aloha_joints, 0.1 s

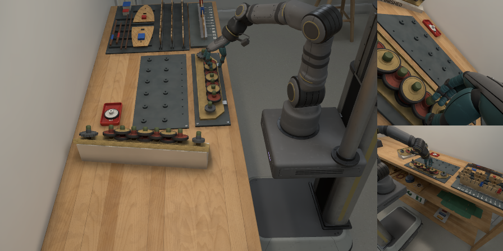R joints 82 -14 30 124 47 53 -77, 351 -194 892, 0 0 -100, 100 2 0, 22, tips 13 22 104, 20 57 105, 5 57 105. Torso joints 384. Base. Camera 427 983 1673, 2 -73 -68, -100 0 -4
[1.432, -0.242, 0.524, 2.172, 0.816, 0.921, -1.342, 0.27, 0.013, 0.022, 0.104, 0.020, 0.057, 0.105, 0.005, 0.057, 0.105, 0.384, 0.000, 0.000, 0.000]

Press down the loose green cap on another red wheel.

[1.423, -0.222, 0.524, 2.203, 0.828, 0.877, -1.374, 0.28, 0.013, 0.022, 0.104, 0.020, 0.057, 0.105, 0.005, 0.057, 0.105, 0.384, 0.000, 0.000, 0.000]
